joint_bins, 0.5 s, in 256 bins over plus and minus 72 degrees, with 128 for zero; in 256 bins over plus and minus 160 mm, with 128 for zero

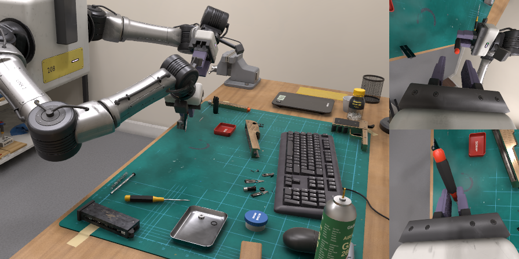R joints 69 32 -63 100 98 -74 -36, 514 -36 125, -9 65 -76, 99 14 0, 16. L joints 75 40 -60 107 104 -72 64, 502 79 214, 0 -71 -71, 0 -71 71, 36. Torso joints 331. Base. Camera 919 -1139 554, -30 87 -38, 94 34 5

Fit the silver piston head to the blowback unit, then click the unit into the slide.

127 128 128 135 121 136 150 18 128 128 128 128 128 128 128 97 128 128 128 128
